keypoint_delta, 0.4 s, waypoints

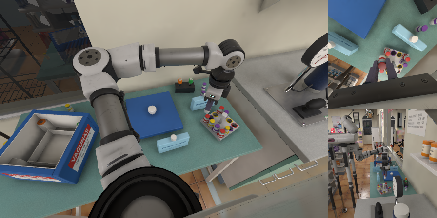R 183 447 370, 0 100 0, 46 0 89, 21. Base. Head -16 52. Camera 598, 0 79 62, 100 0 0

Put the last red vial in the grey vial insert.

R640510490504499506497500492 B500500500
